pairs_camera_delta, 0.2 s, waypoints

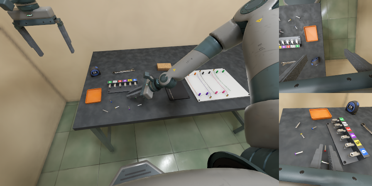R -59 12 676, -74 28 61, 23 -75 62, 19. L -396 -198 519, 0 64 77, -98 16 -14, 128. Camera 545, 0 -64 -77

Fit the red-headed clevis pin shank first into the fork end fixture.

R: position x=+1 y=+1 z=+1 grip=-3 | L: position x=+0 y=+0 z=+0 rotation rx=+0.1 ry=+0.0 rz=+0.0
